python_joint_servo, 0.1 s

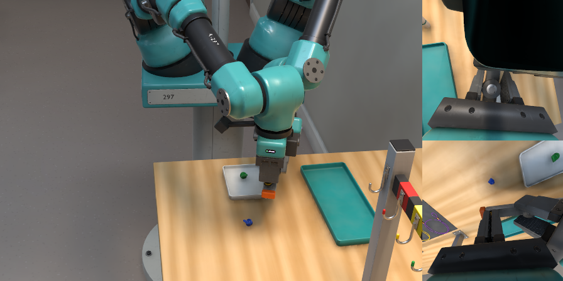R joints -14 65 49 160 -73 125, 766 22 139, 0 0 -100, -97 23 0, 3. L joints -12 46 93 108 -14 -123, 707 42 117, 62 -17 -77, -26 -96 0, 32. Camera 1777 -190 868, -84 8 -54, 8 100 2
right.servo_j([-0.250, 1.129, 0.848, 2.786, -1.277, 2.179])
right.gripper.move(0.003)
left.servo_j([-0.212, 0.796, 1.624, 1.890, -0.247, -2.153])
left.gripper.move(0.032)

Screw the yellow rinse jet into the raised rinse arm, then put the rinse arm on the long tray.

right.servo_j([-0.250, 1.129, 0.849, 2.786, -1.277, 2.109])
right.gripper.move(0.022)
left.servo_j([-0.213, 0.796, 1.622, 1.887, -0.252, -2.144])
left.gripper.move(0.000)
